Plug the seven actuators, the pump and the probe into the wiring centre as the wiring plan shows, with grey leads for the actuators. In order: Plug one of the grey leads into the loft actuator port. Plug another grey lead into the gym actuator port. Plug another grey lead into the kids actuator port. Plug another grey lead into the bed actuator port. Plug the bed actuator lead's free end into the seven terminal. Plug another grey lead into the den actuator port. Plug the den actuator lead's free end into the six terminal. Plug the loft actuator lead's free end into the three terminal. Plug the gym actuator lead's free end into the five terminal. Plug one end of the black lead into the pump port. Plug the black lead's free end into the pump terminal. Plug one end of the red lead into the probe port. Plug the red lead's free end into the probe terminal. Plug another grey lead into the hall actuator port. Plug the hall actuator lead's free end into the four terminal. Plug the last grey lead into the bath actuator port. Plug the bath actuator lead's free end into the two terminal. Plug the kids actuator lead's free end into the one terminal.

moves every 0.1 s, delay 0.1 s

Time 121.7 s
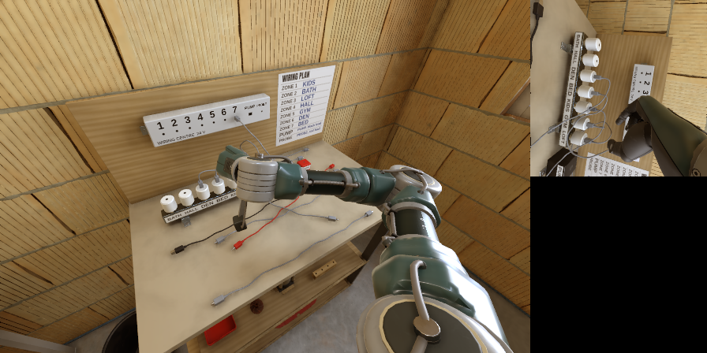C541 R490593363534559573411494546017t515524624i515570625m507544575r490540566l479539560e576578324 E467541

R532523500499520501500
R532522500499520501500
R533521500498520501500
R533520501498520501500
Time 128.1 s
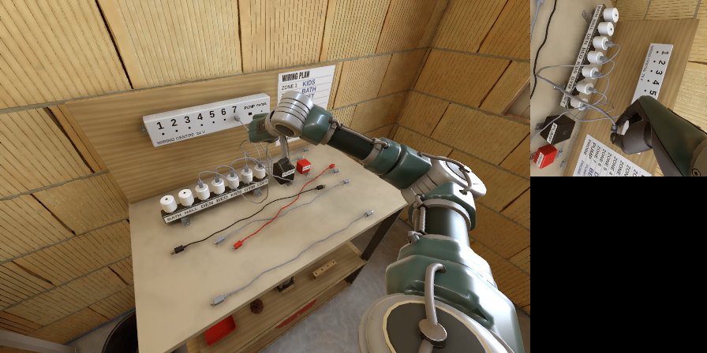C541 R503579390526560575404520517001t515537624i515561626m507545563r490543556l478541551e583567322 E467541

R477482508499481498500
R476482508498481498500
R475483508498480499500
R474486507499480499500
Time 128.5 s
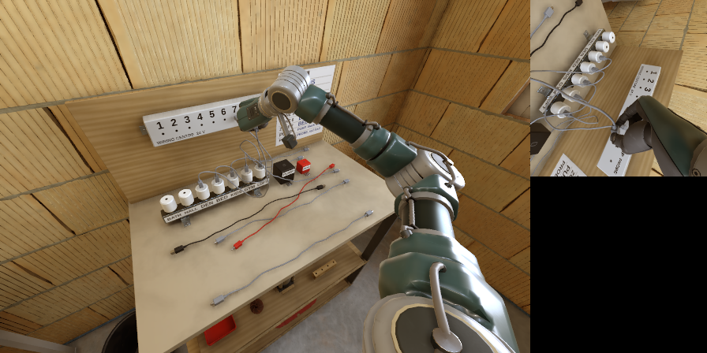C541 R492571394506562578403523490001t515537624i515561626m507545563r490543556l478541551e575567327 E467541

R473489507499481498500t502514495
R471492509499482498500t502510497i502490497r500500499
R469496512499482498500t501508498i501491498
R472502518499486498500t501507498i501492498m500499501r499500500
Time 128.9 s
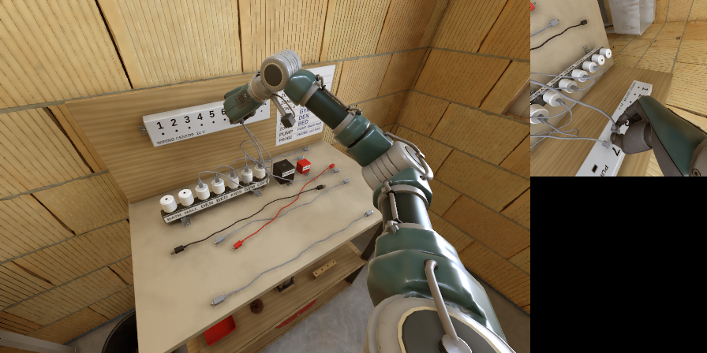C541 R480567398487564576410525463001t515537624i516561626m507545563r490543556l478541551e563566332 E467541

R477507524499492499500r500500501l501500501
R484510525m500499502
R488509523501499500500t501508497r500500501
R493506514t501510497i501490497
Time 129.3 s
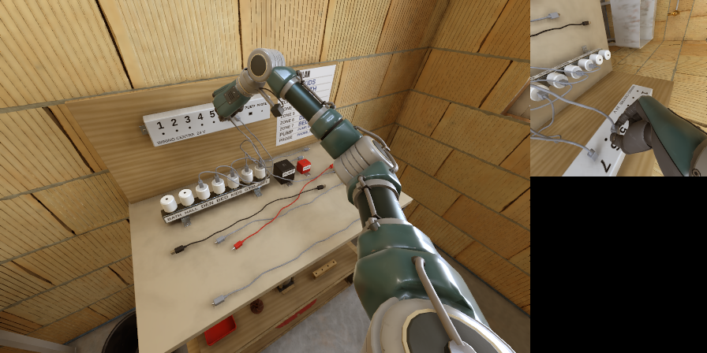C541 R471571408480565573415525454001t515537625i515561626m507544564r490543557l478541552e551566335 E467541

R497502505t501508498i501492498m499501500
hold
R500499498
Rm500500501
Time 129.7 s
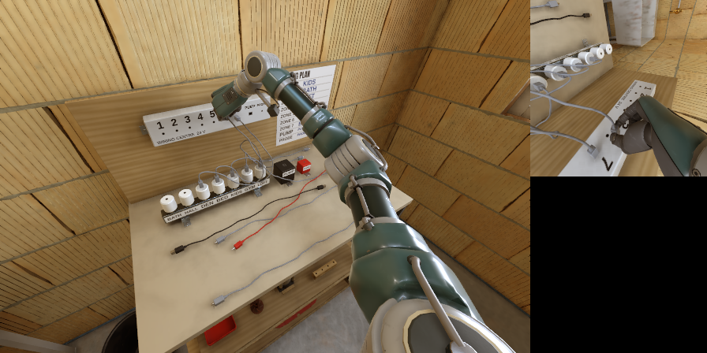C541 R470572411479564574415526454001t515537625i515562626m506545564r490543557l479541552e549566336 E467541

hold
hold
R500505500498500499500
R501511502497499498500
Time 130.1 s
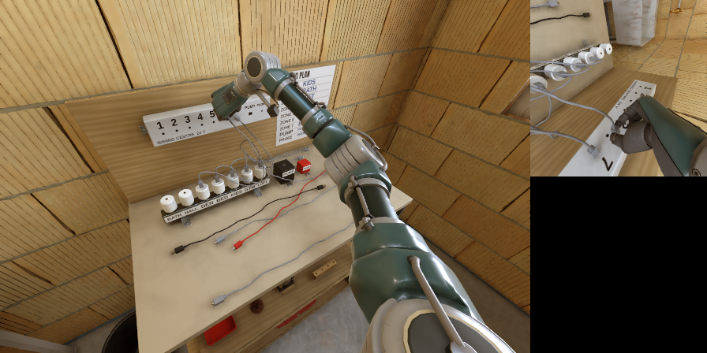C541 R470572411479564574415526454001t515537625i515562626m506545565r490543557l479541552e549566336 E467541

R501514504497499498500
R501513504497500499500
R499507503499500499500
R498502503
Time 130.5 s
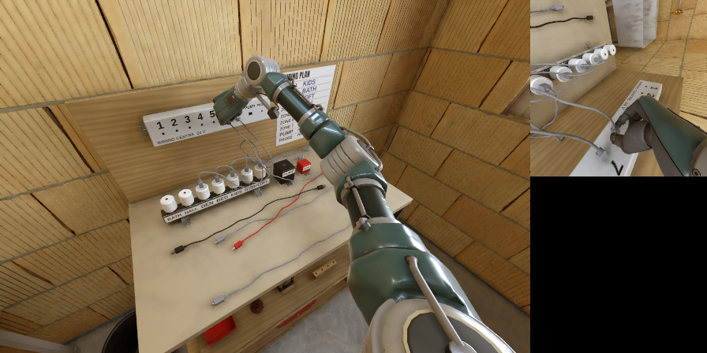C541 R471578414480568570416525452001t515537625i515562626m506545565r490543557l479541552e546567336 E467541

R496499503
R496499503500500500500
R497499504
R498499505
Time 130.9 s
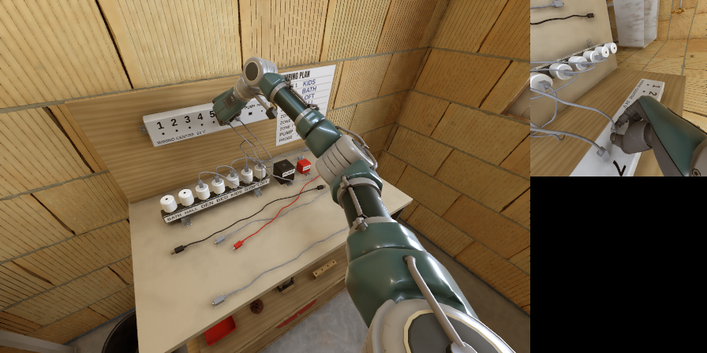C541 R469578416481568570416526452001t515537625i515562626m506545565r490543557l479541552e543566337 E467541

Rt500508497i502491497
Rt500509497i502489497m500500499
R499500501t500511496i502488496r500500499
Rt500512496i502487496m500500498l500500499
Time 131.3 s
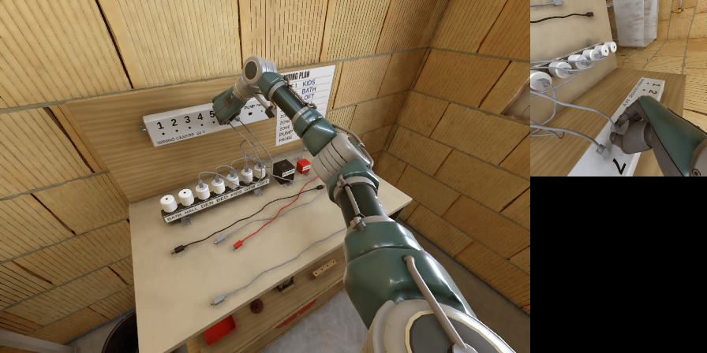C541 R469578417481568570416526452001t516537624i516561626m506545565r490543557l479541552e542566337 E467541

Rt500514495i502485495
hold
Rt500515495i502484495
hold
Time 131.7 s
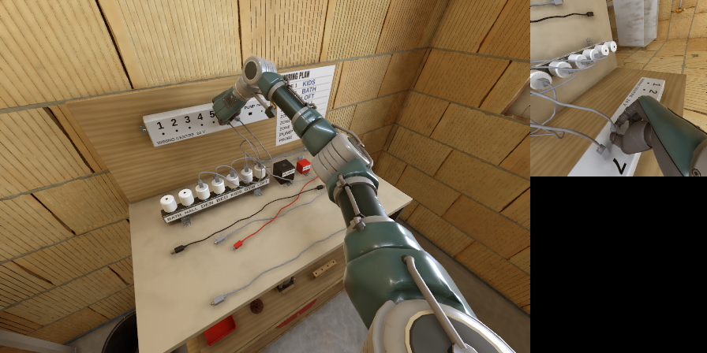C541 R469578417481568570416526452000t516538624i516561626m506545563r490543556l478541551e542566337 E467541

R498499501t501520492i503479492
R497500504t502526488i504473488
R497500506
R496500508t501526488i504472487
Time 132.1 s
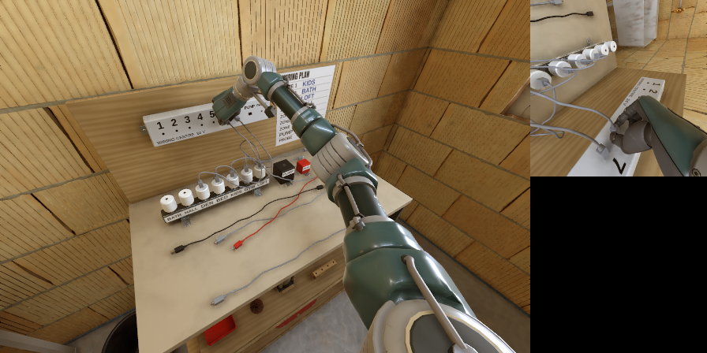C541 R468578418481569570416526451000t516539624i516561626m506545563r490543556l478541551e540565338 E467541

R496500509
hold
hold
R499500502t501522491i504475490
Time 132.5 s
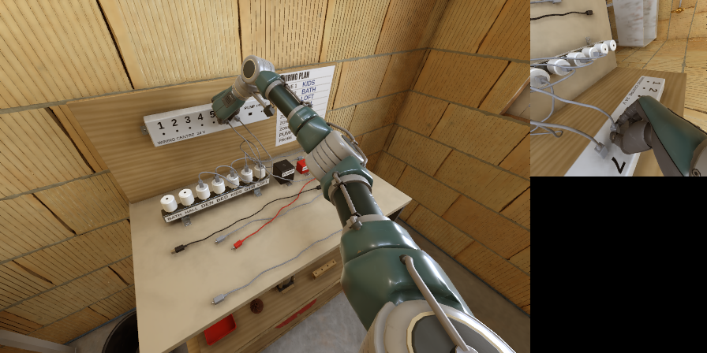C541 R468578420480569570417526451000t517539624i516561626m506545563r490543556l478541551e538564339 E467541

R499500499t500509497i501489497
R499500498t500499500i499500500
R500501498t499499500i497501500
Rt500499500i499502500
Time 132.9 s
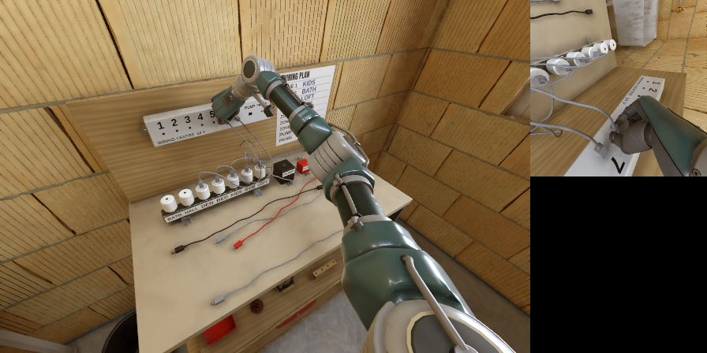C541 R468578419481568570416526452002t517537624i516562626m506545563r490543556l478541551e540565337 E467541

Rt500499500i500502500
Rt500496499i500504499m500500501
Rt499493500m500499505r500498504l500499504
Ri499501499m500499504r500499504l500499503
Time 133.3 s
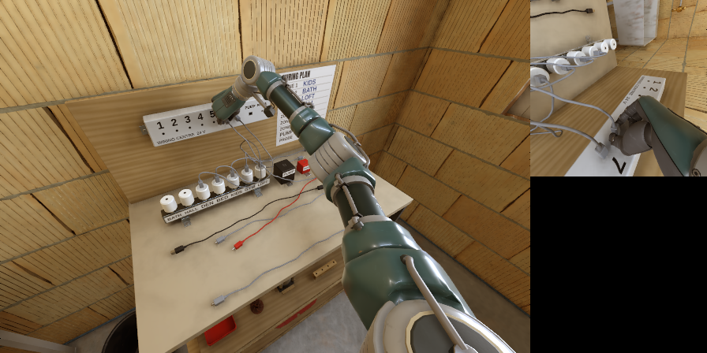C541 R468578419481568571416526452006t517534624i516565626m506545564r490543556l478541551e540565337 E467541

Ri499499500m500499507r500499503l501498506
Rt499498500m500500505r500499506
R500498498m500500505r500499505l501499504
Rr500499505
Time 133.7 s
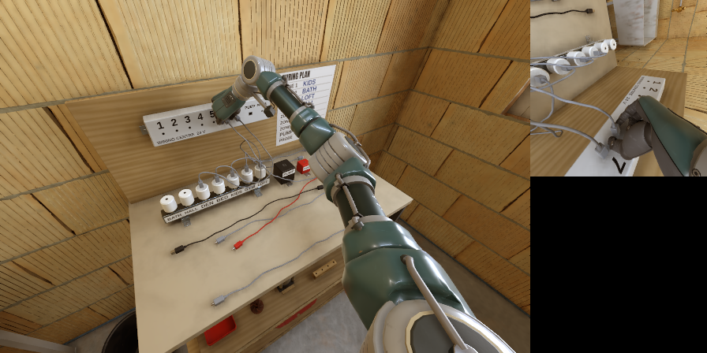C541 R468578418481568571416526452011t516529624i515566626m506543571r490540563l479539557e540565337 E467541

Rm500500502r500500502l500500502
Ri500499500m500500502
hold
R502496492t500496500i500504500
R506489483
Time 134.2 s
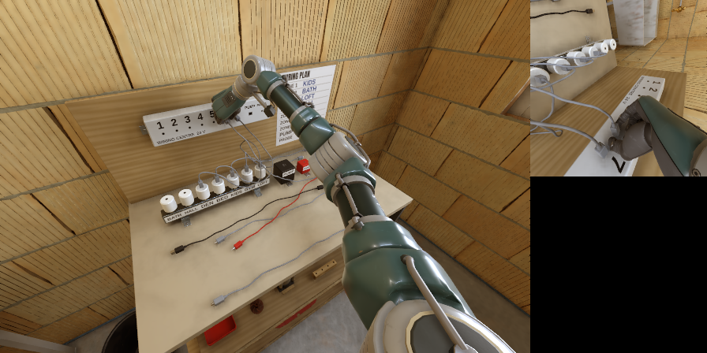C541 R468578418481568571416526452011t515528624i515566626m507543574r490540566l479539560e541565337 E467541

R511484473e524499498
R514482466e531500495
R518484461e535501493
R521487459
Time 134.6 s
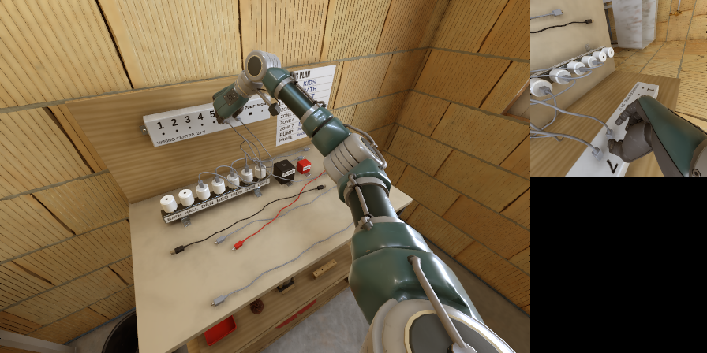C541 R473572407481568571416526452016t515525624i515569626m507543574r490540566l479539560e554566335 E467541

R523490458
R523491457
R523491457
R522491458
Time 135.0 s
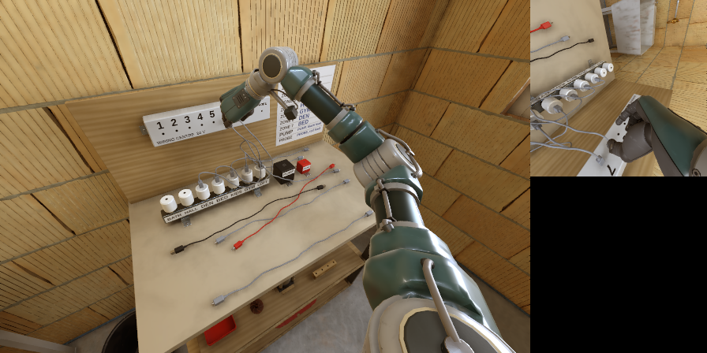C541 R483567388480568571416526452016t515525624i515569626m507543574r490540566l479539560e570566329 E467541

R520493463
R516494470
R510496481
R504498491
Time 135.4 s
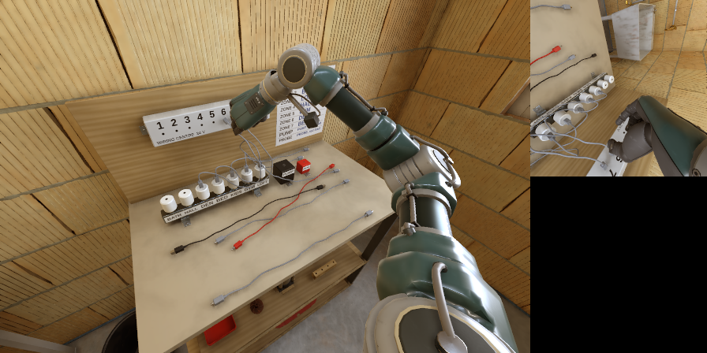C541 R490565376480568571416526452016t515525624i515569626m507543574r490540566l479539560e579565324 E467541

hold
hold
hold
hold
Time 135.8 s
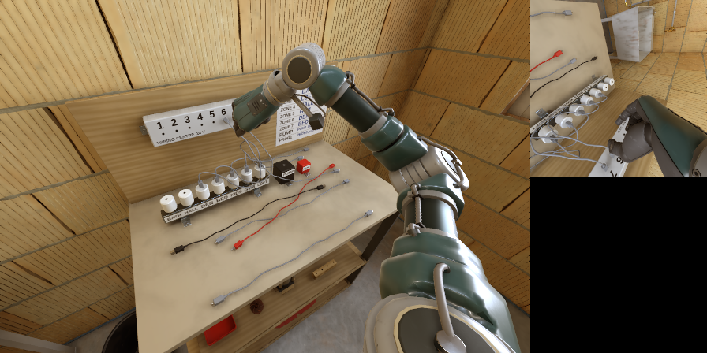C541 R490565375480568570416526452016t515525624i515569626m507543574r490540566l479539560e580565324 E467541

B500499500
B500495500
B501489499
B502482499
B503474499
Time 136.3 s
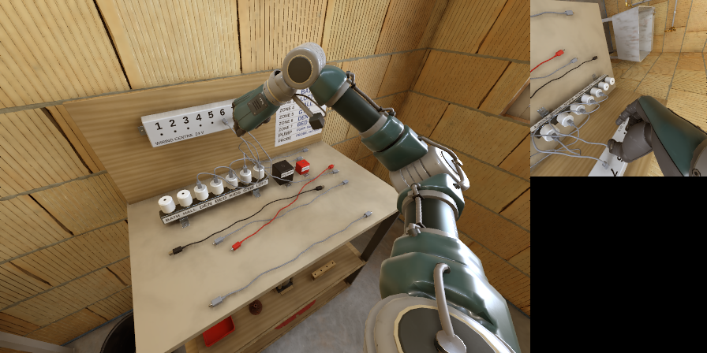C541 R491565376480568570416526452016t515525624i515569626m507543574r490540566l479539560e581565325 E467541

B504467500
B505462499
B505458499
B505455499
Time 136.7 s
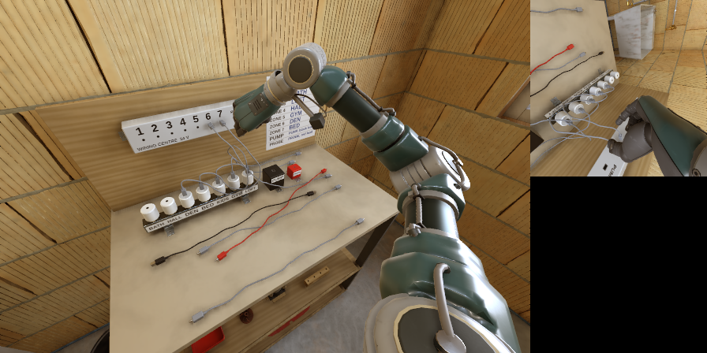C541 R491565376480568570416526452016t515525624i515569626m507543574r490540566l479539560e578565323 E467541

B505452499
B505452499
B505453499
B505455499
